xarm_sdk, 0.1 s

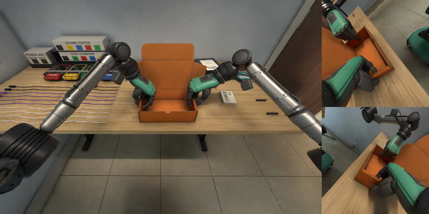R 564 -128 840, -1 13 -99, 1 99 13, 0, tips 15 36 123, 16 56 124, 7 45 63, -10 43 56, -22 42 51. L 562 77 835, -1 26 -96, -3 96 26, 0, tips 13 -35 122, 19 -54 122, 7 -45 63, -10 -43 56, -22 -41 51. Base. Head 0 31. Camera 194 0 1196, 71 0 -71, 0 -100 0
right.set_servo_cartesian([564.1, -128.3, 839.7, 172.6, -0.4, 179.6])
right.set_gripper_position(0)
right.move_thumb(15.0, 35.6, 123.3)
right.move_index(16.2, 55.6, 124.3)
right.move_middle(6.9, 44.9, 62.6)
right.move_ring(-10.3, 42.8, 55.9)
right.move_little(-22.2, 41.5, 50.7)
left.set_servo_cartesian([561.7, 77.4, 835.1, 164.8, 0.2, -178.1])
left.set_gripper_position(0)
left.move_thumb(13.4, -35.3, 122.4)
left.move_index(19.0, -53.8, 122.3)
left.move_middle(6.6, -45.3, 62.8)
left.move_ring(-10.2, -43.2, 56.1)
left.move_little(-22.0, -41.4, 51.2)
base.move(0.0, 0.0, 0.0)
head.move(0.1, 31.0)

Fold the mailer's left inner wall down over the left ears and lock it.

right.set_servo_cartesian([564.4, -126.4, 837.3, 172.4, -0.5, 179.7])
right.move_thumb(16.1, 45.3, 120.3)
right.move_index(17.2, 50.6, 122.3)
right.move_middle(6.8, 44.8, 63.0)
right.move_ring(-10.7, 43.1, 56.6)
right.move_little(-21.5, 41.5, 51.5)
left.set_servo_cartesian([563.0, 77.4, 833.4, 168.3, 0.0, -178.1])
left.move_thumb(21.4, -65.3, 107.4)
left.move_index(19.9, -35.9, 112.9)
left.move_middle(6.6, -45.3, 62.7)
left.move_ring(-10.7, -42.5, 56.6)
left.move_little(-21.4, -41.6, 51.9)
